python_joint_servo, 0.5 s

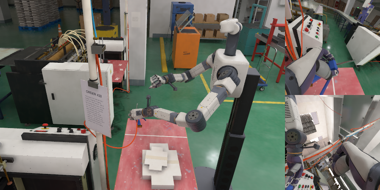R joints 41 22 -59 107 -2 -12 18, 562 120 1272, 74 55 -39, -5 62 78, 0, tips 21 44 80, 18 47 124, 6 44 74, -10 40 66, -22 39 60. L joints 46 48 -67 87 48 -20 83, 654 170 1074, 20 -75 -63, -96 -29 4, 34, tips 16 -21 124, 20 -69 125, 3 -71 125, -12 -63 121, -27 -88 110. Torso joints 927. Base. Camera 368 1502 1957, 16 -87 -47, -98 -19 2
right.servo_j([0.720, 0.382, -1.025, 1.859, -0.038, -0.217, 0.322])
right.gripper.move(0.000)
right.move_thumb(0.021, 0.044, 0.080)
right.move_index(0.018, 0.047, 0.124)
right.move_middle(0.006, 0.044, 0.074)
right.move_ring(-0.010, 0.040, 0.066)
right.move_little(-0.022, 0.039, 0.060)
left.servo_j([0.809, 0.834, -1.168, 1.515, 0.840, -0.352, 1.443])
left.gripper.move(0.034)
left.move_thumb(0.016, -0.021, 0.124)
left.move_index(0.020, -0.069, 0.125)
left.move_middle(0.003, -0.071, 0.125)
left.move_ring(-0.012, -0.063, 0.121)
left.move_little(-0.027, -0.088, 0.110)
torso.move(0.927)
base.move(0.000, 0.000, 0.000)

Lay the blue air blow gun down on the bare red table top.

right.servo_j([0.720, 0.383, -1.025, 1.861, -0.038, -0.217, 0.322])
right.move_index(0.017, 0.047, 0.125)
right.move_middle(0.006, 0.044, 0.075)
left.servo_j([0.811, 0.554, -1.257, 1.349, 0.521, -0.598, 1.399])
left.gripper.move(0.019)
left.move_thumb(0.016, -0.054, 0.113)
left.move_index(0.020, -0.050, 0.120)
left.move_middle(0.004, -0.059, 0.121)
left.move_ring(-0.012, -0.060, 0.120)
left.move_little(-0.028, -0.089, 0.110)
